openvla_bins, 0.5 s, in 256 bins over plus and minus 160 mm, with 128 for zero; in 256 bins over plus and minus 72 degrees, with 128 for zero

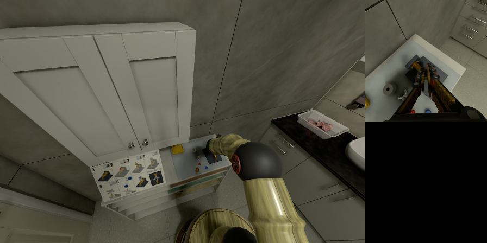R 256 214 980, 27 25 93, 86 36 -35, 4. Camera 964, 0 -71 -70

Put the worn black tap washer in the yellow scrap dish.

127 117 115 128 127 127 0
